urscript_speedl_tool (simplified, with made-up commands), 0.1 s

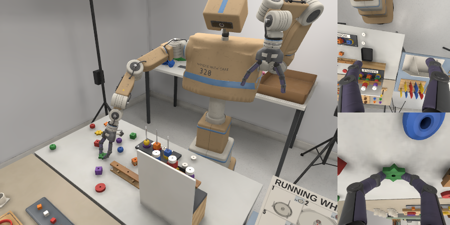R -343 813 973, -33 90 -29, 65 0 -76, 29, tips 0 -24 146, 0 22 146. L 367 346 828, -1 100 -2, 90 0 -44, 126, tips 0 75 146, 0 -74 147. Base. Camera 1630, 1 49 87, 100 -1 0

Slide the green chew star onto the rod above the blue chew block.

right: speedl(in_tool([-0.052, 0.011, -0.142, 0.00, 0.00, 0.00]), a=5)
right: rq_move(226)
right: set_thumb([0.000, 0.000, 0.000])
right: set_index([0.000, 0.000, 0.000])
left: speedl(in_tool([0.000, 0.000, 0.000, 0.00, 0.00, 0.00]), a=5)
left: rq_move(0)
left: set_thumb([0.000, 0.000, 0.000])
left: set_index([0.000, 0.000, 0.000])
set_base([0.000, 0.000, 0.00])
